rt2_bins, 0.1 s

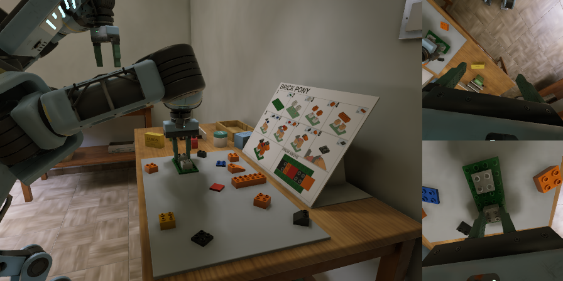R 543 -243 34, 0 0 -100, -85 53 0, 31. L 476 52 335, 0 0 -100, 0 100 0, 110. Base. Camera -31 -850 347, 73 61 -30, 64 -77 0

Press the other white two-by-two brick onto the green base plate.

0 128 128 131 128 128 128 210 128 128 128 128 128 128 0 128 128 128
